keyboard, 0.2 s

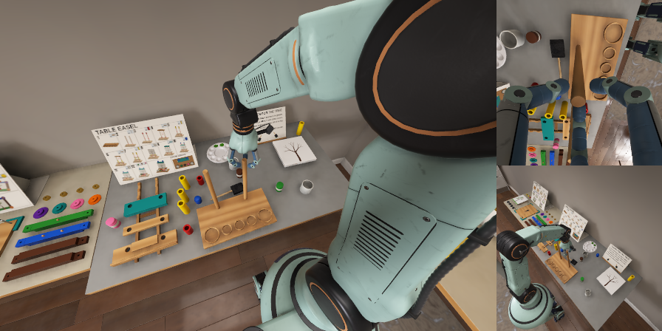R -13 461 370, 0 100 -1, -9 -1 -100, 30, tips 0 -22 146, 20 12 146, -20 11 146. Base. Head -17 53. Camera 1562, 0 79 61, 100 0 0

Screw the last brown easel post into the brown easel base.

> x14 thumb 0 11 0 index -9 -6 0 middle 9 -6 0
